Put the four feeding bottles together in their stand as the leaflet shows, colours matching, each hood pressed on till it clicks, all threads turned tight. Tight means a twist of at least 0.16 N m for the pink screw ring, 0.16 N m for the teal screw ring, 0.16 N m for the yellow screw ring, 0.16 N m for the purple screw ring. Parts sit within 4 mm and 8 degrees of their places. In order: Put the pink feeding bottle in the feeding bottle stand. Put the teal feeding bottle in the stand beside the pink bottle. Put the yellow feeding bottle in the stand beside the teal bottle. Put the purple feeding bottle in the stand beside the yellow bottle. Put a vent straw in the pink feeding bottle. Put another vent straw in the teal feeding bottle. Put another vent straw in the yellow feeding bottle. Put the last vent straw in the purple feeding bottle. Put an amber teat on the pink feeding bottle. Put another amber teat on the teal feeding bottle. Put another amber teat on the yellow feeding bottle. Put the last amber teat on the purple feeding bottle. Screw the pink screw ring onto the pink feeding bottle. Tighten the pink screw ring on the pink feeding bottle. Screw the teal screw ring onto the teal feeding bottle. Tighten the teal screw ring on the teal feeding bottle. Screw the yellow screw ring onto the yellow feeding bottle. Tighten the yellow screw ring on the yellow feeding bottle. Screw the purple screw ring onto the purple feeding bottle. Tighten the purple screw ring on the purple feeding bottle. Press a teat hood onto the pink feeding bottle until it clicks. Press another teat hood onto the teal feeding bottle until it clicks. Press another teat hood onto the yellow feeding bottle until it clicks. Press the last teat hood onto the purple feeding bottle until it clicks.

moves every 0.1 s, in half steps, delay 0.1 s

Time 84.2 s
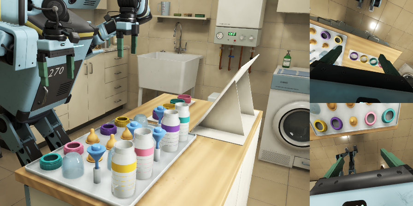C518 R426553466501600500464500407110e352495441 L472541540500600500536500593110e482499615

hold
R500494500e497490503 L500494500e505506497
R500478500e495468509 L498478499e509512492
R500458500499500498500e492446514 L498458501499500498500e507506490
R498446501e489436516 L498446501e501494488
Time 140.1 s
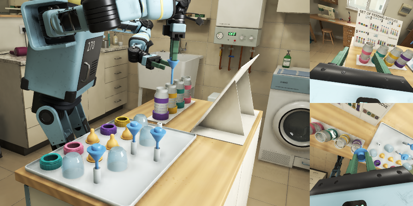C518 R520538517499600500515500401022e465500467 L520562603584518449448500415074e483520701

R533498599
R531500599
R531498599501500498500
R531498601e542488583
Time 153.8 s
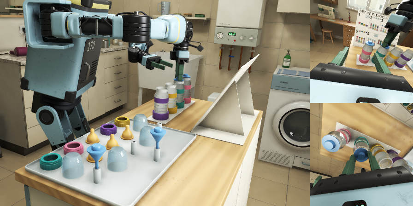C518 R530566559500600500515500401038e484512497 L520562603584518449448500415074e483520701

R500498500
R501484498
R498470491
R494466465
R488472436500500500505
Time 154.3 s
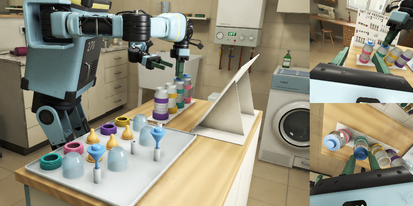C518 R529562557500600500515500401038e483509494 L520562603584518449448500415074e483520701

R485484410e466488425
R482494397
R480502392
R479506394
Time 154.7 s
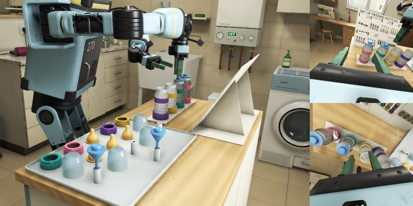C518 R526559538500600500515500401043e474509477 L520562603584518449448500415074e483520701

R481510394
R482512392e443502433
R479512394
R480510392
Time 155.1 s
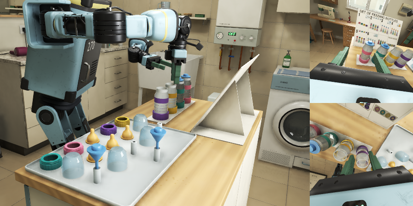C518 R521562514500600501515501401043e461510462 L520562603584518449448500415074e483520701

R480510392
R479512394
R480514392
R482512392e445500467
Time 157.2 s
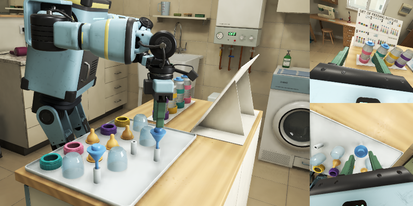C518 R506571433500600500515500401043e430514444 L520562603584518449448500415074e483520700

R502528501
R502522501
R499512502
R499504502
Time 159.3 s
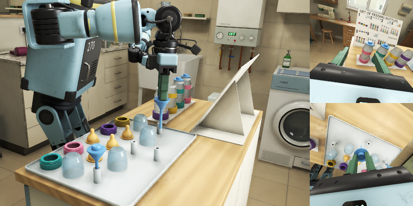C518 R508553448500600499515499401023e432509445 L520562603584518449448500415074e483520701

R516472603
R514476602
R513478604502500501500
R514478602
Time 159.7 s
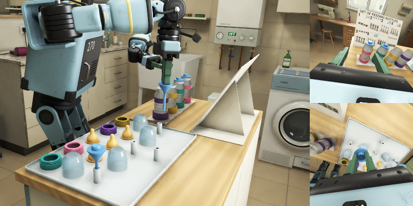C518 R511547471500600499515499401023e439507448 L520562603584518449448500415074e483520701

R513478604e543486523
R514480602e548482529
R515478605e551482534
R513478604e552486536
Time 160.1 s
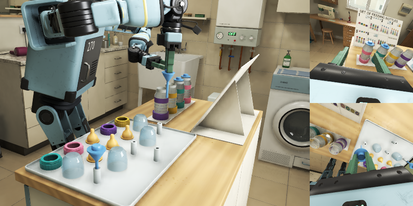C518 R515542496500600499515500401022e450503454 L520562603584517449448500415074e483520701

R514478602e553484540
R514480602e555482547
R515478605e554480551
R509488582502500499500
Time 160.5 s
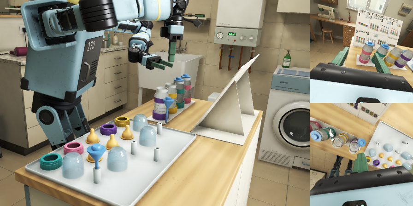C518 R517538515500600500515500401000e462499464 L520562603584518449448500415074e483520701

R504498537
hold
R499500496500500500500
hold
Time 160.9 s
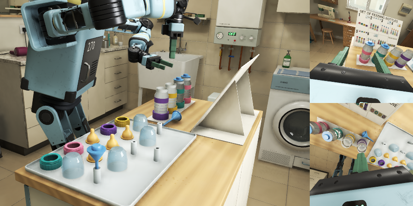C518 R518538520500600500515500401000e465499467 L520562603584518449448500415074e483520701

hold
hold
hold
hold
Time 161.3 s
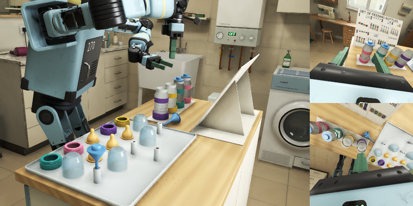C518 R518538520500600500515500401000e465499467 L520562603584518449448500415074e483520701

R506506500501496502540
R515516500500490506500
R523528499500482513500
R532536497501474517500
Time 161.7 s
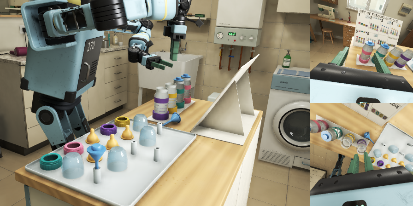C518 R520541520495600500523501403030e467501469 L520562603584518449448500415074e483520701

R537540496501470519500
R536540498501470519500
R538538499501472517500
R537538496501472517500
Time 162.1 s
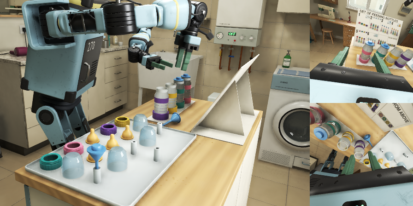C518 R529549519481598499543507410040e475505479 L520562603584518449448500415074e483520701

R535538496501470517500
R531536494501470519500
R524532495499472518500e530506563
R520534495499472516500e526502562
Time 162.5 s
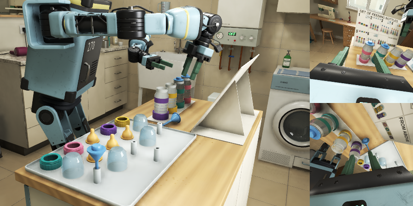C518 R536557518468594494560516421040e482508492 L520562603584518449448500415074e483520701

R516538494501478511500e518510551
R512548495502486509500e510524538
R502562494499492504500
R492574493
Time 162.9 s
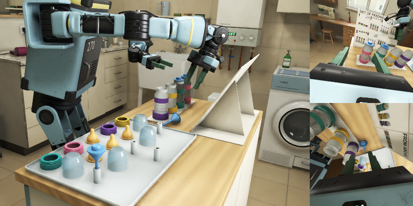C518 R538568517462592490568521429040e485513500 L520562603584518449448500415074e483520701

R484568491
R477564493
R479548494
R486530498
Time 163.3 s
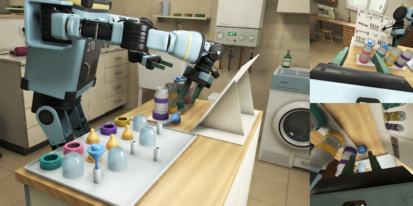C518 R534581516462592490568520429040e483519495 L520562603584518449448500415074e483520701

R494514500
hold
hold
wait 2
R495518496502502501500
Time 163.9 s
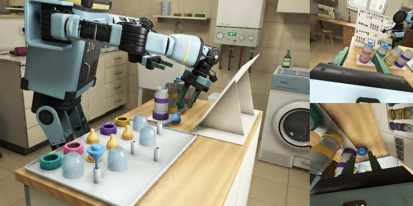C518 R533583516462592490568520429040e483520494 L520562603584518449448500415074e483520701

R489536495
R483546493e493516488
R483546493
R483540495
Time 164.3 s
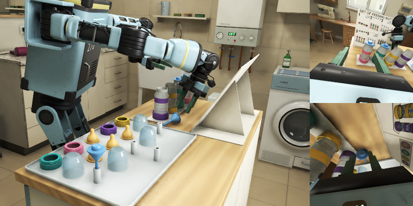C518 R531590514462592491567521429040e481524491 L520562603584518449448500415074e483520701

R486532498
R494516498
hold
hold
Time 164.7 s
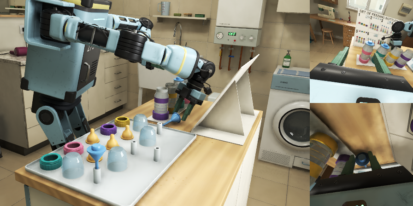C518 R529596514462592491567521429040e480526490 L520562603584518449448500415074e483520701

R500500500500500500460
hold
hold
hold
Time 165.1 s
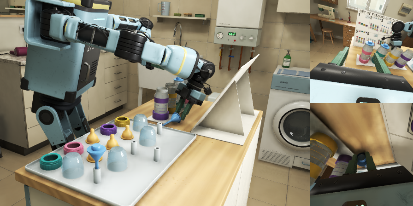C518 R529596514462592491567521429023e480526490 L520562603584518449448500415074e483520701

hold
hold
R502480501
R506458502
R510438501
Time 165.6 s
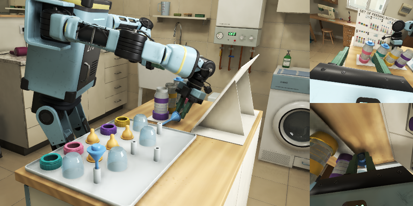C518 R529591514462592491567520429022e481524490 L520562603584518449448500415074e483520701

R510430501501502498500
R510436503506506487500e489460468
R510448503514508475500e475462445
R508448500517510470500
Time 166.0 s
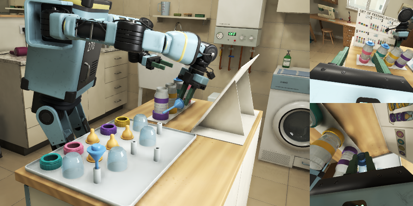C518 R531578515471596496566517427022e478516483 L520562603584518449448500415074e483520701

R508440502518512468500
R505440504515512469500
R506436508515512469500
R503440511517510470500
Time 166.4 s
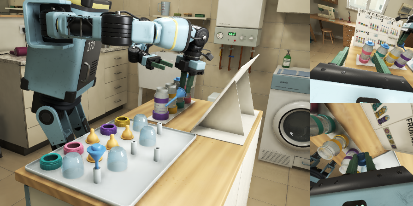C518 R532565515495599509563510423022e469511470 L520562603584518449448500415074e483520701

R500444513518510468500
R497446516518512468500
R496446520516512467500e457486460
R496448522516510467500e458488465
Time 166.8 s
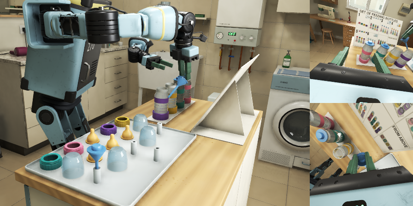C518 R532553519521596521558505419022e460509461 L520562603584518449448500415074e483520701

R494452521517510470500e460494467
R494458521517510470500
R493464523515510469500
R490464528516512467500
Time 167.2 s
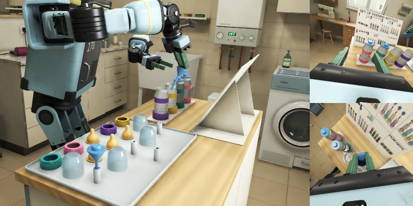C518 R530543524545585529553501415022e451508454 L520562603584518449448500415074e483520701

R484470533516512467500
R480476540516510467500
R476482547516510467500
R473492548515510471500
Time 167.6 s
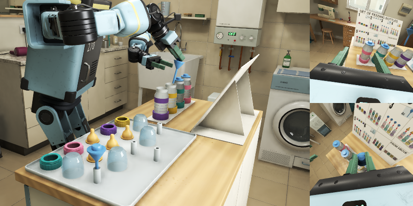C518 R525538533568565533544499410022e446511451 L520562603584518449448500415074e483520701

R472500546514508475500
R480502534512506481500
R488500519508504488500
R496500507504502493500
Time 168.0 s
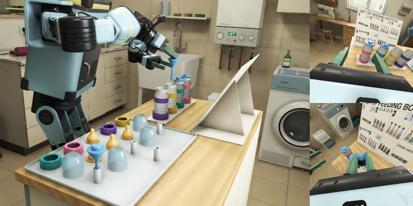C518 R522538539577554534540501409022e446515451 L520562603584518449448500415074e483520701

hold
hold
R500500500
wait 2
R498518501498500501500
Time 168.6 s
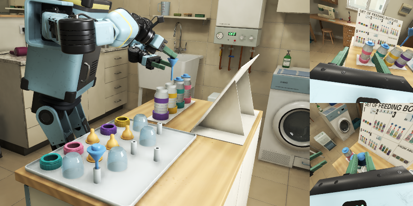C518 R521538540578553535540501408022e446516451 L520562603584518449448500415074e483520701

R496538501
R496560501499500502500e498522501
R498574499e496528501
R498576501
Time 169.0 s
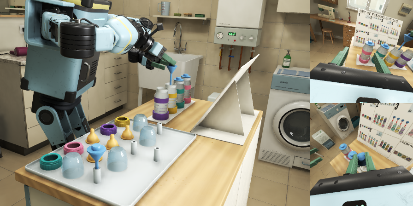C518 R521550540577554534540500408022e446520451 L520562603584518449448500415074e483520701

R498570501
R498550499
R498536499
R500528500
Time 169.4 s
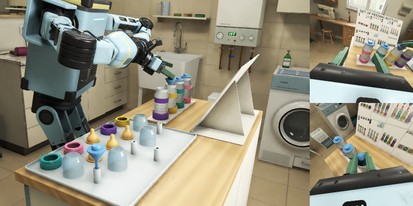C518 R521562540577554534540500408022e445527452 L520562603584518449448500415074e483520701

R500522500
R500514500
hold
hold
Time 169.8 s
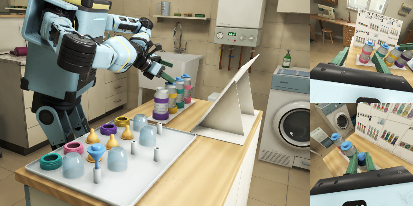C518 R521564540577554534540500408022e445529452 L520562603584518449448500415074e483520701

R502504501
hold
R502506501
R502506501499500502516
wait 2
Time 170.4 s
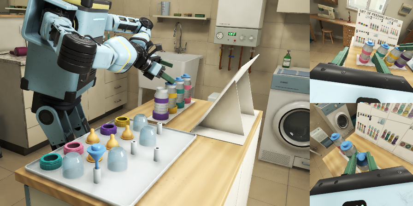C518 R521565540577554534540501408038e445529452 L520562603584518449448500415074e483520701

R501502498
R501500498
R499486496
R497470489
R487466461498502508500
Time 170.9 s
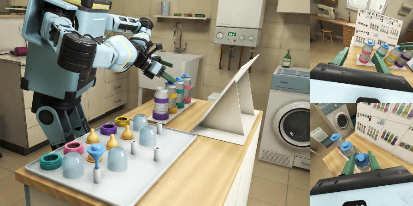C518 R521562539577554534540500408038e444527451 L520562603584518449448500415074e483520701

R475474430495504515504
R467484405494506519500e420450460
R462498395494506521500e409456463
R461504393493506523500
